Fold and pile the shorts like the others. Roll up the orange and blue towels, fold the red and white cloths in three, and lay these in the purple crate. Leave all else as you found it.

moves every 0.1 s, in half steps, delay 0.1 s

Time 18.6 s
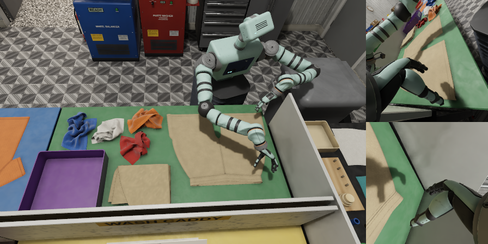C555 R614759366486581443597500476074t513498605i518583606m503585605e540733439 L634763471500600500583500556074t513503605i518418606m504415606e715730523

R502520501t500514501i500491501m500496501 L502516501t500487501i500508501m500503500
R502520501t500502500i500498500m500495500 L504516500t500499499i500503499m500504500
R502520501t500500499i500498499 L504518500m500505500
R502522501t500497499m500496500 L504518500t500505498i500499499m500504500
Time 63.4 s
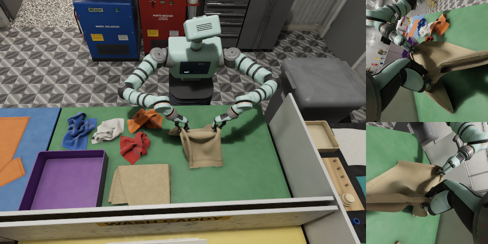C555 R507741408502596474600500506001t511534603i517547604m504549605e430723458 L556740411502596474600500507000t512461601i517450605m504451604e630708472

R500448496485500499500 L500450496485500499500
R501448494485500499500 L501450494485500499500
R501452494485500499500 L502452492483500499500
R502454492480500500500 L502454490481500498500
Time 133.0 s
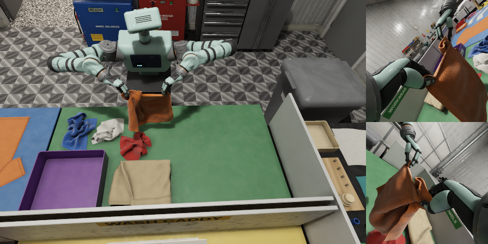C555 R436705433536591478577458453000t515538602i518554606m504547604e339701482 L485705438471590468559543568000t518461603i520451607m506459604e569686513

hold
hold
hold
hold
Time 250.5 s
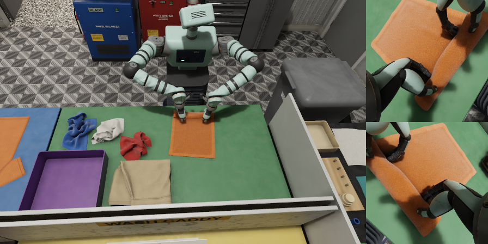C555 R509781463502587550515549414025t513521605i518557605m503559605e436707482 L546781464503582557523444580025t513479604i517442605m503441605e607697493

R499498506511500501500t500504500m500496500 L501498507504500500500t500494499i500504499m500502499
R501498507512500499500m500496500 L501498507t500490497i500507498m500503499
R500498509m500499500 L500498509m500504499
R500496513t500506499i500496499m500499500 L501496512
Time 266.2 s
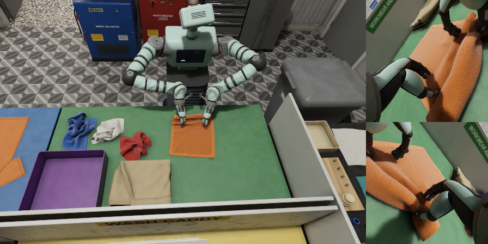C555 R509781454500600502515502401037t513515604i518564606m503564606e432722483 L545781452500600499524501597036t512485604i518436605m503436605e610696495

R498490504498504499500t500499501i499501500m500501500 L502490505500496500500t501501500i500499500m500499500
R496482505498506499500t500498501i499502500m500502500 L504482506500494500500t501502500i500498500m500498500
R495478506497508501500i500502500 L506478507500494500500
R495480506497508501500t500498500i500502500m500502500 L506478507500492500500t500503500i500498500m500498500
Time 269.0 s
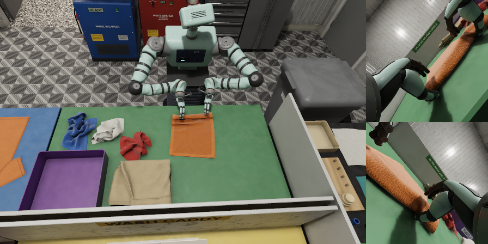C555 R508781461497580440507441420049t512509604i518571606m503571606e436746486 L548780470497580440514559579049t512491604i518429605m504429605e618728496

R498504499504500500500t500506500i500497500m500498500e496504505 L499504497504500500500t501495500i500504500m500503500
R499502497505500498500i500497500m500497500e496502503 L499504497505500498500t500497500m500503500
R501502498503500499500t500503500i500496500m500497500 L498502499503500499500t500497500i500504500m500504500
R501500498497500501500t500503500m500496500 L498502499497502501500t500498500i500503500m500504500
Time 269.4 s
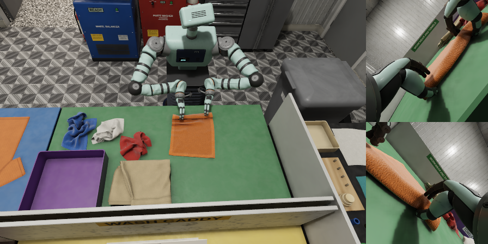C555 R508782461498582443506443418040t513516604i518568606m504568606e435748488 L548782470498582442514557581038t513483604i518433605m504432605e619730497

R499500497495500502500t500503499i500496499m500496499 L499502497495502502500t500497500i500504500
R498500499493500501500i500496499m500496499e497508505 L501502498494500499500m500503499e502516505
R499500497492500498500t500503500i500496500e499510506 L499500497494500499500t500498500i500504499m500503499
R501500498492500498500i500498500m500498500 L499500497493500501500t500498500m500503499
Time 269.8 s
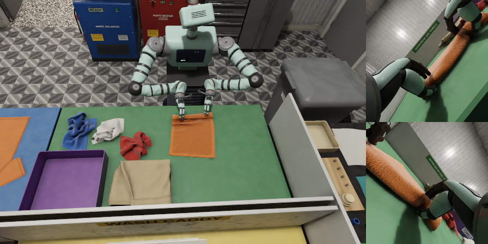C555 R508782460497579439507440421031t513519604i518563605m504563605e435750488 L548782469497580440514560579029t513479604i518438605m504437605e619732498

R500500500493500501500t500503500i500498500m500498500 L499502497491500500500i500503500m500503500
R498500499493500501500t500502500i500498500m500497500e500510504 L500502500491500500500t500499500e502520505
R499500497493500501500t500502500i500498500 L499500497493500501500t500499500i500502500m500502500
R499498497494500499500t500502500i500498500m500498500 L499498497494500499500t500499500m500502500
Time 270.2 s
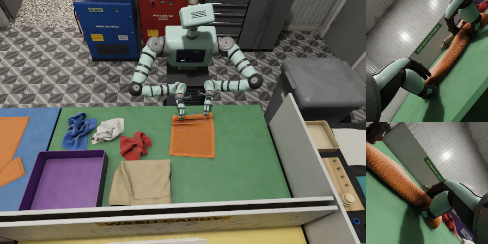C555 R508783459497576436507436424026t513522604i518561605m504561605e435752489 L548783468497576435514564575024t513476603i518441605m504440605e619735499

R499498497496500500500t500502500i500498500m500498500 L499498497496500500500i500502499m500502500
R499496497496500500500i500498500 L499498497496500500500t500499500i500502500
R501496498494500499500t500502500i500498500m500498500 L500496500494500499500m500501500
R500498500493500501500t500502500i500498500 L500496500493500501500t500499500m500501500
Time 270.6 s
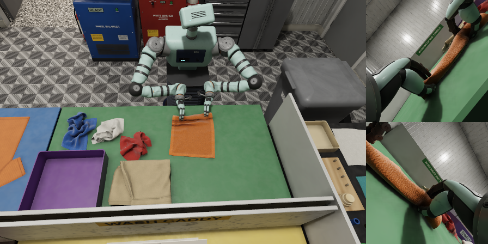C555 R507783458497573432507433427021t513524604i518558605m504558605e435752489 L548783467497573432514568572020t513475603i518443605m504442605e619736499

R500498500493500501500i500498500m500498500 L499498497493500501500i500501500m500502500
R500496500493500501500t500502500i500498500 L498498499493500501500t500498500i500501500e502512505
R500496500m500498500e498504504 Li500501500
R499498502498500499500t500502500i500498500 Li500502500m500501500
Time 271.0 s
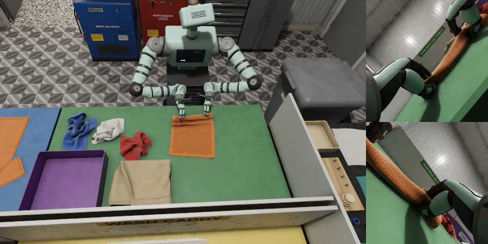C555 R508783457497570429507429430017t513527604i518556605m504556605e436753490 L548783466496570429513571569017t513474603i518444605m504444605e619739500

R499498502m500498500 Lt500499500m500501500
Rt500502500i500498500 Lt500499500
Rm500498500 Lt500498500i500501500m500501500
Rt500502499i500498499 Lm500501500
Rt500502499m500498500 Li500501500m500501500
Lt500499500i500502500m500502500
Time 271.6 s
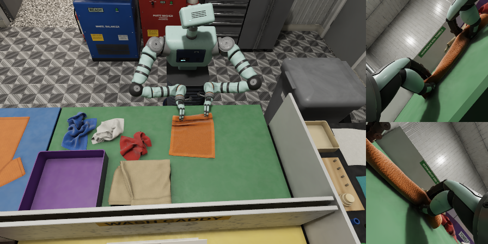C555 R508783457497570428507429430010t514530603i517552604m504553605e436754490 L548783466496570429513571569013t513472603i518446605m504445605e619739500

Ri500499500 Lt500499500
Lt500498500
Li500502500m500501500
Lm500501500
Lt500498499i500502499m500502500
R499492506509500500500 L500492500509500500500
R500488513521500499500 L501488498521500499500
R501484516525500499500 L500484500525500499500
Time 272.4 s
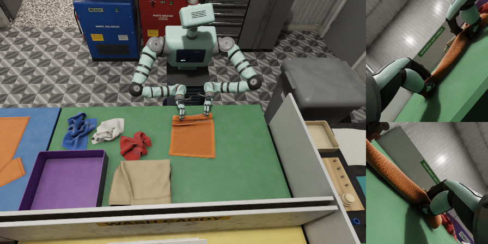C555 R508782458497572430507431428009t514530603i517552604m504552605e435753490 L548782466496572430514569571009t514470603i518449605m504448605e620738500

R499484515527500499500e495490497 L499484502528500498500
R499486515527500499500e495488496 L500486500528500498500
R500486513528500498500e497490496 L498486499527500499500
R500486513528500498500e497492496 L500486500527500499500
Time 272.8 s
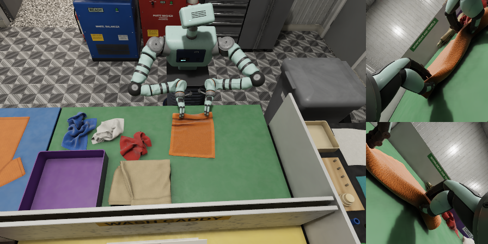C555 R508780461497584446507446416009t514530603i517551604m504552605e434752490 L548780466497584446514553583009t514470603i518449604m504449605e621729499

R500486513527500499500e499492497 L500486500528500498500
R500488513527500499500e500492496 L500488500528500498500
R500488513527500499500e500488496 L498488499528500498500
R500490509528500498500e499486493 L498490499529500498500
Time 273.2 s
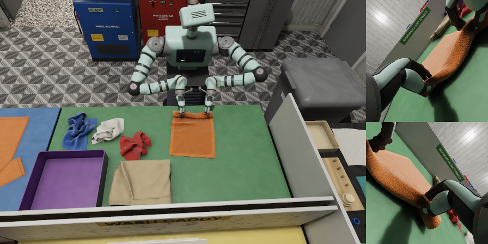C555 R508778464498594465506465406009t514530603i517551604m504552605e433751490 L548779467498594465515535593009t514470603i518449604m504449605e622719498

R501490507529500498500e497482492 L499490497529500498500
R499494506529500498500 L500492496529500498500
R500492504529500498500 L500492496529500498500
R500494504531500499500 L500494496529500498500
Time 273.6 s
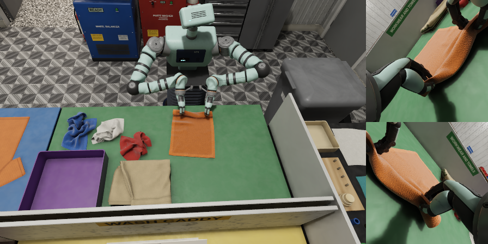C555 R508777466499599487506487401009t514530603i517551604m504552605e433748488 L548777466499599487515513598009t514470603i518449604m504449605e622710499

R500494504531500499500 L500492496529500498500
R499494502529500498500 L498494495529500498500
R499496497529500498500 L498496495529500498500
R498498495529500498500 L499498493531500499500
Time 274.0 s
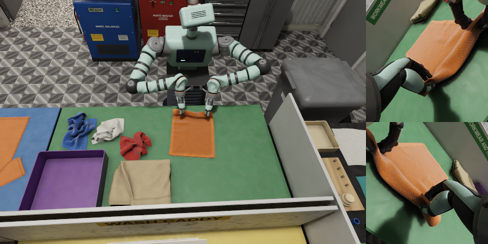C555 R508777467500599510506510401009t514530603i517551604m504552605e433743487 L548777466500600510515491598009t514470603i518449604m504449605e621705499

R499498493529500498500 L499498493531500499500
R499498493529500498500 L501498494530500497500
R500498496530500497500 L500500496530500497500
R500500496529502496500 L498500495528500498500
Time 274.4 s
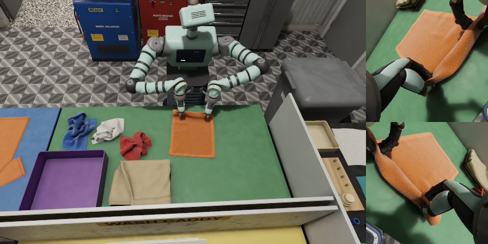C555 R508777466501595533506533406009t514530603i517551604m504552605e433741486 L548777465502594533515467593009t514470603i518449604m504449605e618704497

R499502493527500499500 L499502493527500499500
R499502493527500499500e515506496 L501502494527500499500
R501502494527500499500 L500504496527500499500
R500504496525500499500 L499504493525500499500
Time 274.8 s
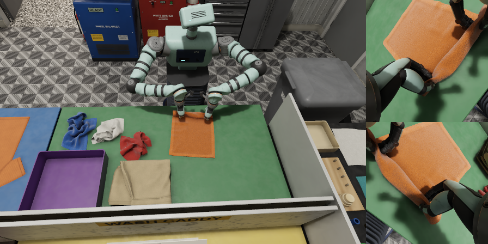C555 R508778465502585553506552415009t514530603i517551604m504552605e435741485 L548778463502585553515448584008t514470603i518449604m504449605e613705494

R498504495525500499500 L499504493525500499500
R498504495516500499500 L500504496519500498500
R500504496507500499500 L499504497
R499504497 L499504497
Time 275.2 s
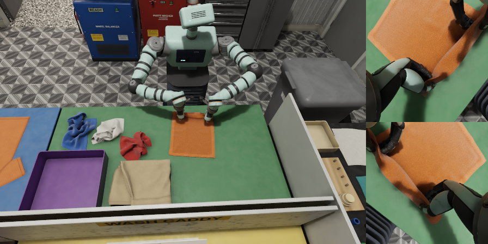C555 R508779464503575567507566425009t514530603i517551604m504552605e437741484 L548779462503574567514433573008t514470603i518449604m504449605e608708491

R499504497 L500504496
R499502497
hold
hold
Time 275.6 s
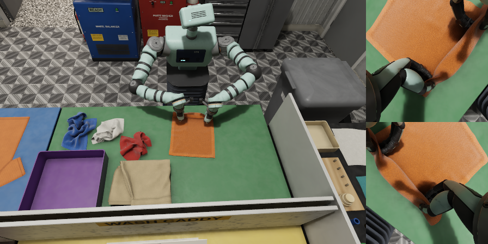C555 R508780463503574567507567426009t514530603i517551604m504552605e438742484 L548780461503574567514433573008t514470603i518449604m504449605e607709491

hold
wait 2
R500498496496500500500 L500500496496500500500
R499500488491500500500 L499500488491500500500
R499500488484500501500 L499498488486500502500
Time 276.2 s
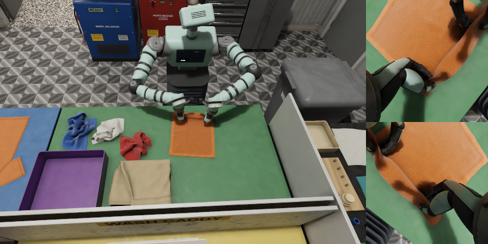C555 R508780462503575566507566425009t514531603i517551604m504552605e438742484 L548780460503575566514434574008t514470603i518449604m504449605e608709491

R499498493479500501500 L501498494479500501500
R500496496479500501500 L501498494479498501500t499500500
R500498496482500500500 L501498494482500500500t499503501i500498501m500498500
R500498496482500500500t499499501i500501500e499516506 L499498497481500502500t499505502i500497501
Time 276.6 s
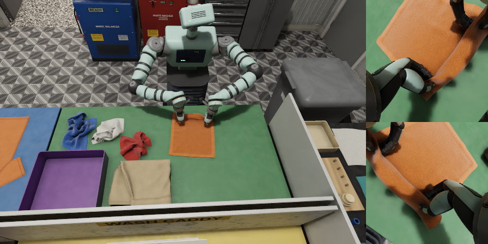C555 R508781460502583556507556417009t514531603i517551604m504552605e437743485 L547781457502583556514444582008t513470603i518449604m504449605e610709492

R499496497479500501500t499496501i500502500m499502500 L498496499479500501500t500506502i500497501m500497501
R501496498477500502500t499494502i500503501 L500496500478500501500
R500498500477500502500t500493501i500504501m500504501 L501496498478500501500t500503500i500498500m500498500
R499498497473500501500 L502498496473500501500i500498500m500498500e510492507
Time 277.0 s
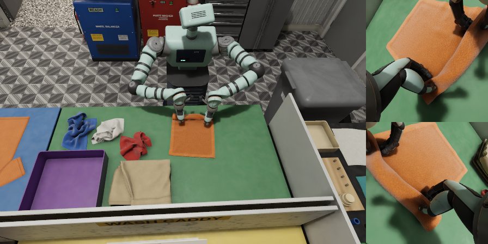C555 R508781458502591542506542410014t513527604i518553605m503553605e436745486 L547781456502591542515458589017t513476605i518446605m504446605e612708493

R498496495469500501500t500497500 L500498496469500501500i500499500m500499500
R499496497468500503500t500498500i500502500m500502500 L499496497468500503500t500502500i500498500m500498500
R500496500469500501500t500498500i500502500 L500496500468500503500i500498500m500498500
R501496498471500502500t500497500i500502500m500502500 L498496499471500502500t500503500i500497500m500497500
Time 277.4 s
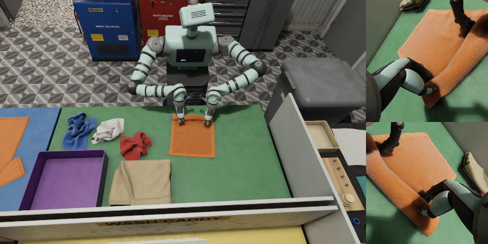C555 R507781456501598521506521402022t513522605i518556605m504557606e434747488 L547781454501598522515479597021t513478605i518444605m504444605e615706495

R501496498475500501500t500498500 L498496499475500501500
R500496500485500499500i500501500 L500496500484500501500
L500498500
hold
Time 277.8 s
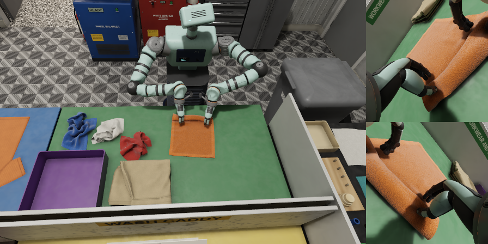C555 R507781455501600504506503400026t513520605i518558605m504558606e433750490 L547781453500600504515497599027t512481605i518441605m504441605e617708496

hold
hold
R494494504513500500500 L493494506514500498500t500498499i500501500m500501500
R488490507527500499500 L489490510528500498500t500497500
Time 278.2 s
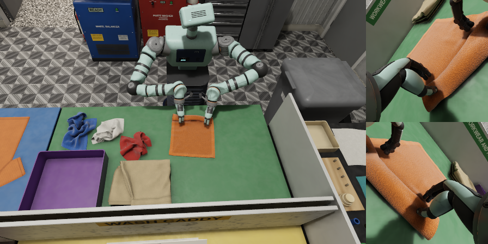C555 R507781455501600503506503400026t513520605i518559605m504558606e433750490 L547781453500600503515497599027t512481605i518441605m504441605e617709496

R490488506529500498500e502486492 L490488511532500497500t500498500
R496488505529500498500e508488488 L496488509534500498500i500501500m500501500
R499488506531500499500e510484487 L500488509536500499500
R501488507527500499500t500498500i500502500m500503500 L500488509531500499500t500502500i500499500m500499500
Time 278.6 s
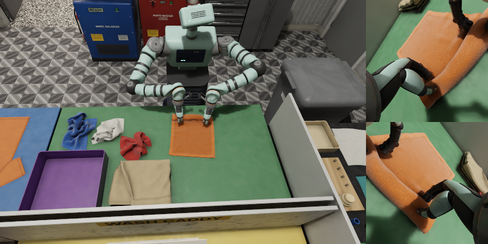C555 R506779457501596527506527404026t513520605i518559605m504558606e433746488 L546779456502595530515470594024t513478605i518442605m504442605e613705494

R502490510509500500500 L499490511511500501500
R500494513491500500500t500498500i500502500 L499496513493500501500t500503500i500498500m500498500
R500496513485500499500t500496500i500503500m500503500 L500498513485500499500t500503500i500497500m500497500
R500498513485500499500t500498500i500502500m500502500 L501498512483500499500
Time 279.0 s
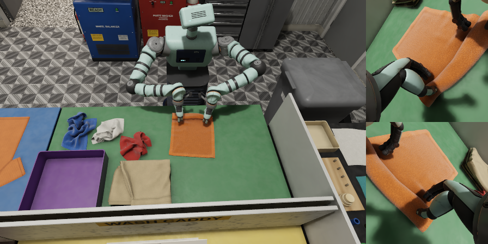C555 R506778459501595531506531405030t513518604i518561605m504561606e433744487 L546778458501594535515466593028t512481605i518441605m504441605e613704494

R501498512487500500500t500495500i500505500m500504500 L502498510484500501500t500503500i500497500m500497500
R499498511488500501500t500498500i500502500m500502500 L501498512486500502500
R499498511490500502500t500495500i500505500m500505500 L499498511488500501500t500504500i500496500m500496500
R501498512488500501500t500498500i500502500m500502500 L499498511489500499500t500502500i500498500m500498500
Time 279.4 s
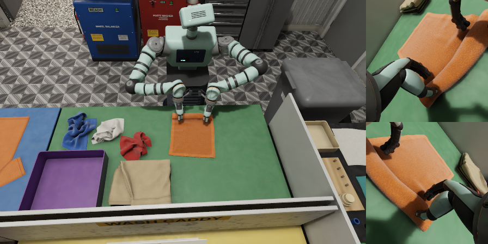C555 R506778461501598521506521403038t512514604i518565605m504565606e432745488 L546779459501597523515477596034t512484605i518437605m504437605e615703495

R500500509484500501500t500496500i500504500m500504500 L500500509484500501500t500503500i500497500m500497500
R500502509479500501500t500498500i500502500m500501500 L500502509478500501500
R500502509478500501500t500497500i500503500m500503500 L502502510473500501500
R500502509478500501500 L500502509473500501500t501502500i500498500m500498500e504512500
